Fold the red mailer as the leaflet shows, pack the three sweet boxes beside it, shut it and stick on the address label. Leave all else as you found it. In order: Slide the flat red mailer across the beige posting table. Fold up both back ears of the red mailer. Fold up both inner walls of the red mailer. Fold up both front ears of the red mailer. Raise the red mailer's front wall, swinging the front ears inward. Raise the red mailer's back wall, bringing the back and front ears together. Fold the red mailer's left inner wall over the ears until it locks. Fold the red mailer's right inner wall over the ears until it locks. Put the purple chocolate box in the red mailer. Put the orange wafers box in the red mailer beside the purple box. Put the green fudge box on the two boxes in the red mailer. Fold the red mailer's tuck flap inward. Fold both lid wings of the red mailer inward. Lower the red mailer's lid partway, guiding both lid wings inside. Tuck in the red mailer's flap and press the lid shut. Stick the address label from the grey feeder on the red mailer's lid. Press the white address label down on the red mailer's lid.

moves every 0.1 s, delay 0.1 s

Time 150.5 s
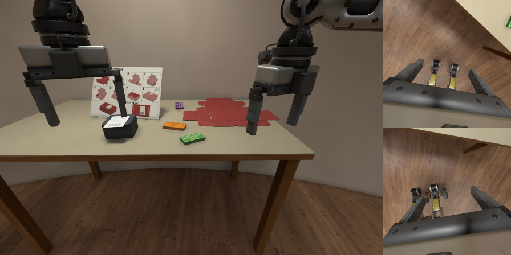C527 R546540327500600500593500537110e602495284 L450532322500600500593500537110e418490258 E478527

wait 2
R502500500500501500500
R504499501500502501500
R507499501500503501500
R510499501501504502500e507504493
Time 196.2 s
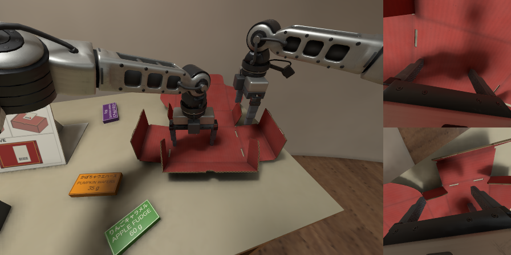C542 R542575352500600500502500400110e596524304 L502595335500600500600500502110e445518296 E490542

R501498475485500500500e499496500
R501500476484500500500
R501503477484500499500
R501505477486500499500
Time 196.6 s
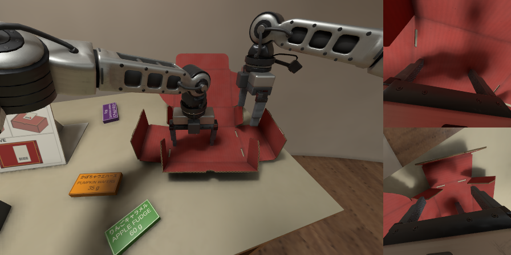C542 R542571343500599485502485401110e596522303 L502595335500600500600500502110e445518297 E490542

R501508477488500499500
R502511478
R502514480
R501516486498500500500
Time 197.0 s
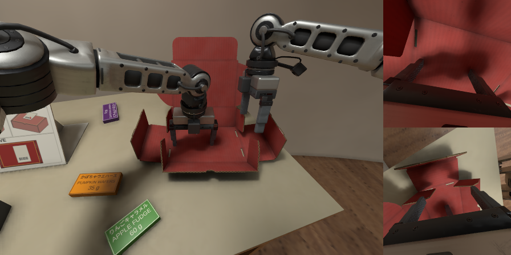C542 R542571334501597476502476403109e598522303 L502595335500600500600500502110e445518297 E490542

R501515491501500500500
R501515496502500500500
R500513500503500500500
R500510507504500500500
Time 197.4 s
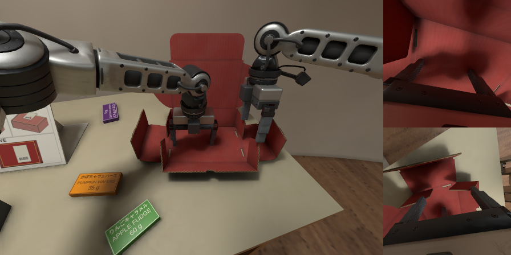C542 R542574330500598482503482402108e601523300 L502595335500600500600500502110e445519297 E490542

R500507513504500500500
R500508517505500500500
R500509518505500500500
R501516515503500500500
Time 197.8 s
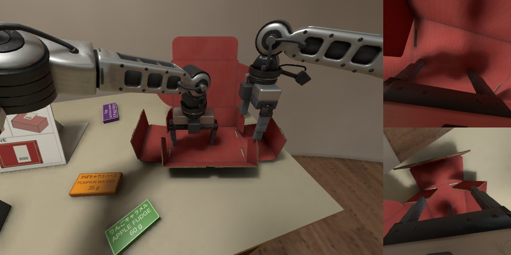C542 R542573335500600493502493400109e602523299 L502595335500600500600500502110e445519297 E490542

R501523511502500500480
R501527506505500499500
R501530503508500499461
R502530501510499500500
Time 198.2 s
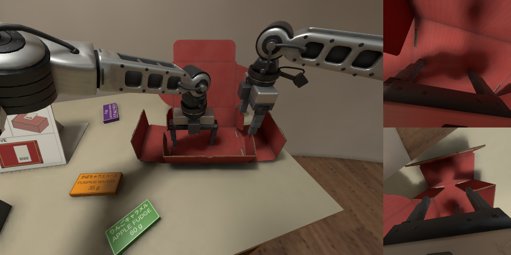C542 R542575340500600505502505400072e603524299 L502595336500600501600500502110e445519297 E490542

R502528501510499500460
R502528498504499499460
R502520501500500500484
hold
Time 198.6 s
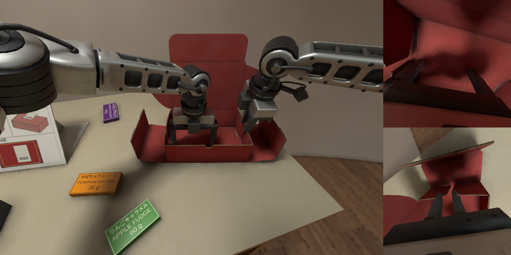C542 R542579339499598520503520402018e606526296 L502595336500600501600500502110e445519297 E490542

hold
hold
L497492500499500500470
L493469500499500500478
L489450501500500497500
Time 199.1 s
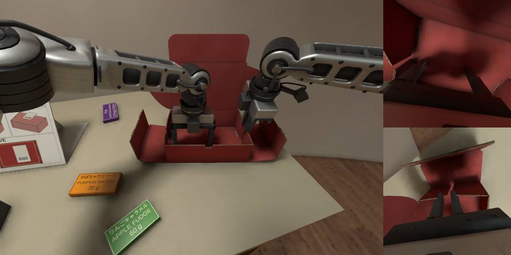C542 R542579339499598519503519402018e607526295 L501592335500600500600500502084e445518296 E490542

L484448498500500495509
L474455493500500495500
L465464488500500495510e455477482
L457477483499500495500e448484478
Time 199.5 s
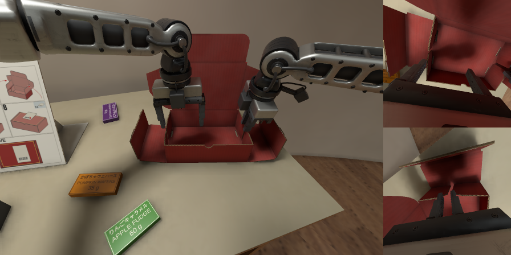C542 R542579339499598519503520402018e607526295 L492571332506600501600494502107e433507292 E490542

L454491480499500494503e445494476
L459510481499500494500
L469528485499500495500
L486544492499500495500
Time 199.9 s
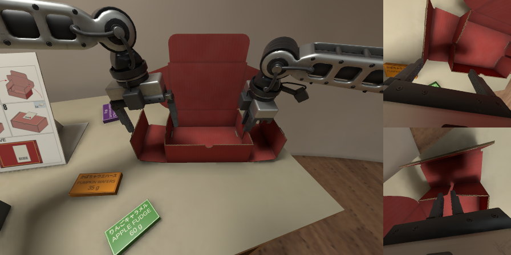C542 R542579339499598520503520402018e607526295 L474569324515599501599485502110e411504282 E490542

L499552498500500495500
L504547501500500496500
L503534501e500514505
L501518501500500499500
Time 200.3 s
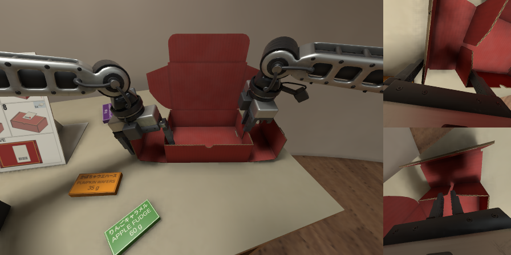C542 R542579339499598519503519402018e607526295 L473588322522598501598478502110e404514282 E490542

hold
hold
hold
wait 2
L501502503
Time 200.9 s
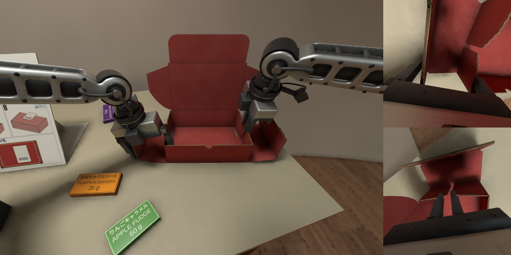C542 R542579339499598519503520402018e607526295 L473591322522597501597478502110e404516283 E490542

hold
L500502502499500500500
L500501501
hold
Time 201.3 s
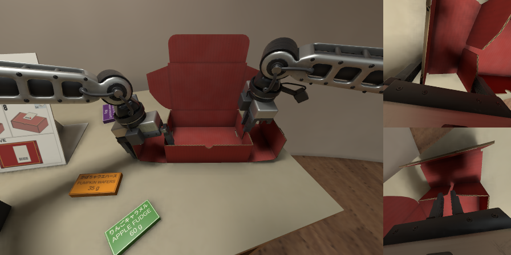C542 R542579339499598519503520402018e607526295 L473591323522597500597478502110e404516283 E490542

L501501501
L504501503
L508500504500501499500
L510489504500501497500
L510477503500501495500
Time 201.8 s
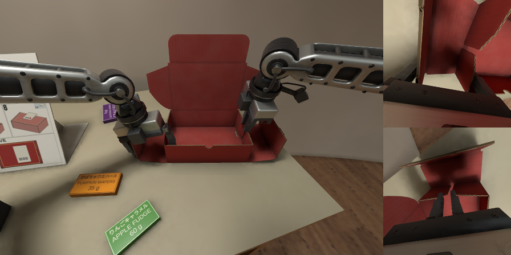C542 R542579339499598519503520402018e607526295 L475591323523597500597477502110e405517284 E490542

L511472502500500491500
L513474502500500488500
L516475502500500484500
L518475502500500482500
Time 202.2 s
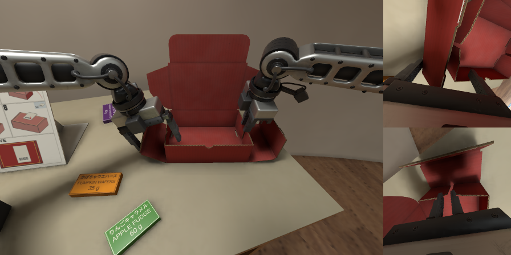C542 R542579339499598519503519402018e607526295 L479581324533594500594467501110e403516282 E490542

L518478501500500480500e487510492
L517482501500501480500
R501513502 L515485502500500481500
L512489502500500482484
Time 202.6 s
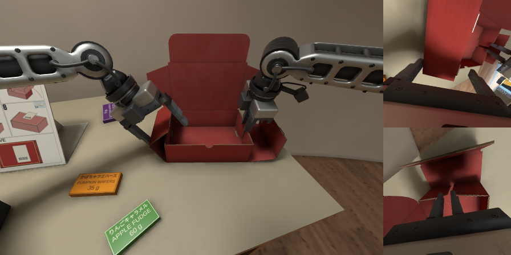C542 R542579339499598519503520402018e607526295 L486570324560580500580440501110e397521278 E490542

L503498502500500488500
L494507502500500495468
L490512501
L491512501500500500491
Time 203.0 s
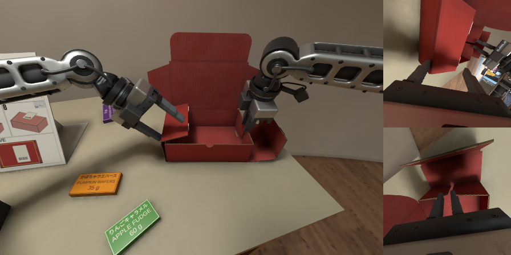C542 R542579339499598520502520402017e607526295 L486569324571570501570429501064e393527276 E490542

L494509501
L499505501499500502500
L502506501499500510500
L504509501500500518496
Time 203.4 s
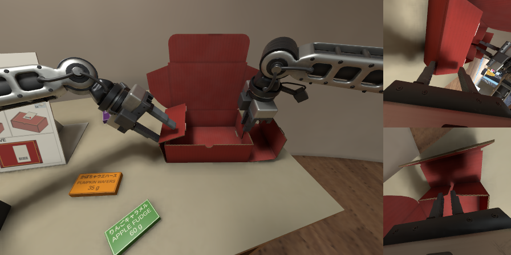C542 R542579339499598520503520402018e607526295 L484571324570571501571430501056e392528275 E490542

L504511501500500522500e526469517
L504511501499500523493
L503514501499500521500
L502516501498500519494
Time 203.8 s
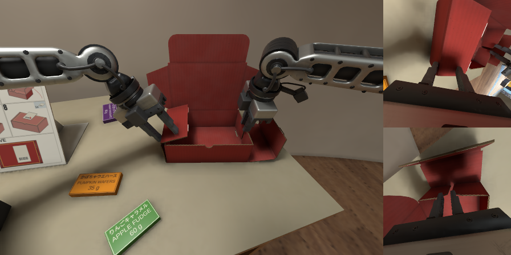C542 R542579339499598520503520402017e607526296 L485574324548588501588452501044e402516281 E490542

L499520502494501516500
L498523501490503513496
L496527501487503510500
L498517502487503508493
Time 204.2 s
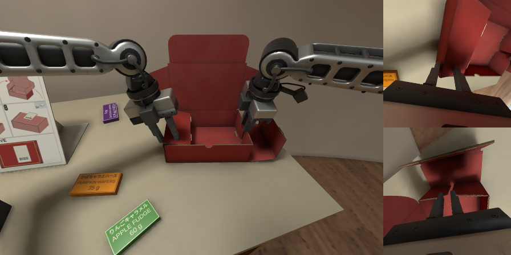C542 R542579339499598520503520402017e607526296 L485579324526596493596474501034e413513287 E490542

L498513501486503510500
L498514501485502513492
L496513501486501514493
L497516501488501512496
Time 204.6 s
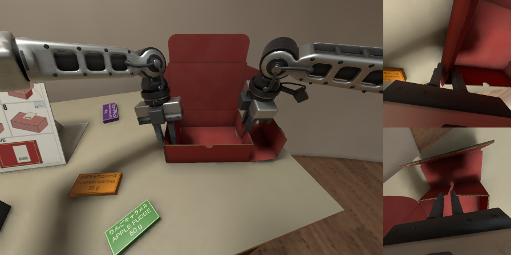C542 R542579339499598520503520402017e607526295 L484584324512596473599488501022e424517293 E490542

L495519501489501508500
L494521501490500504494
L494521501
L495520501498500501484
